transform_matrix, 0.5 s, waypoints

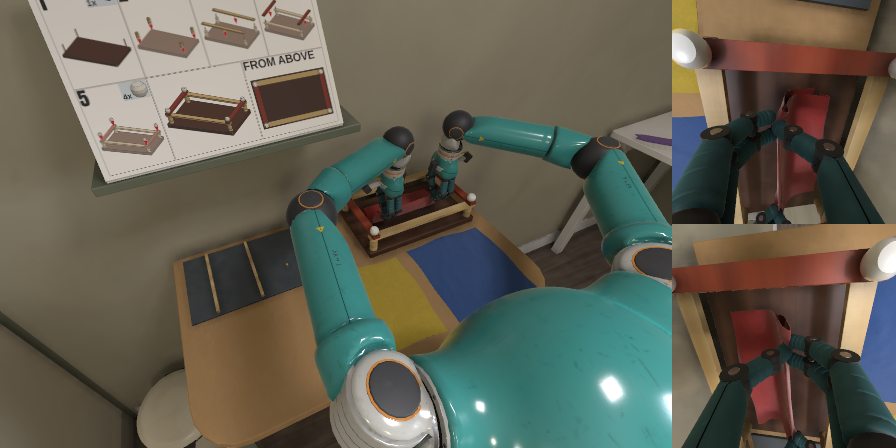R 605 -217 83, 14 0 -99, -99 -5 -14, 0, tips 0 0 144, 12 11 146, -12 10 145. L 597 -47 84, 15 0 -99, 99 5 15, 0, tips 0 -4 143, 12 -17 146, -12 -15 146. Base. Camera -29 322 719, 68 -24 -69, -36 -93 -3
right matrix: 0.046 -0.989 0.138 0.605 -0.999 -0.047 -0.003 -0.217 0.010 -0.138 -0.990 0.083; gripper: 0.000; thumb: 0.000 0.000 0.144; index: 0.012 0.011 0.146; middle: -0.012 0.010 0.145
left matrix: -0.049 0.988 0.149 0.597 0.999 0.049 0.001 -0.047 -0.007 0.149 -0.989 0.084; gripper: 0.000; thumb: 0.000 -0.004 0.143; index: 0.012 -0.017 0.146; middle: -0.012 -0.015 0.146
base: 0.000 0.000 0.000

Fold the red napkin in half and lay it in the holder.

right matrix: 0.046 -0.989 0.139 0.605 -0.999 -0.047 -0.004 -0.218 0.010 -0.138 -0.990 0.083; gripper: 0.020; thumb: 0.000 -0.019 0.145; index: 0.012 0.018 0.146; middle: -0.012 0.018 0.146
left matrix: -0.049 0.988 0.149 0.597 0.999 0.049 0.001 -0.046 -0.007 0.149 -0.989 0.084; gripper: 0.019; thumb: 0.000 0.019 0.146; index: 0.012 -0.017 0.147; middle: -0.012 -0.017 0.147
